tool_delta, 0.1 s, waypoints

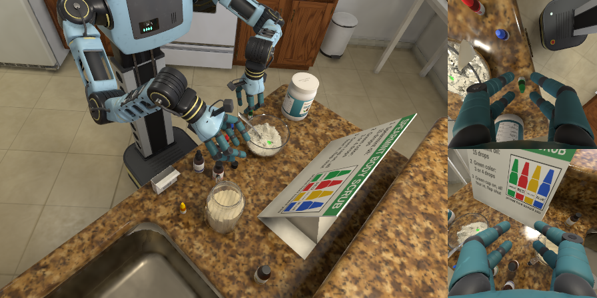R 73 546 417, 74 64 -18, -24 0 -97, 36, tips 19 -26 131, 19 26 131, -19 26 131, -19 -26 131. L 133 691 717, 0 100 0, -46 -1 89, 24, tips 18 20 131, 19 -20 131, -19 -20 131, -19 20 131. Base. Camera 1681, 6 80 60, 100 -7 0

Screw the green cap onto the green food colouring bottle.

R500500500500500500501t500500500i500500500m500499500r500501500 L498499514500500500499t500500500i500501500m500500500r500500500 B500500500
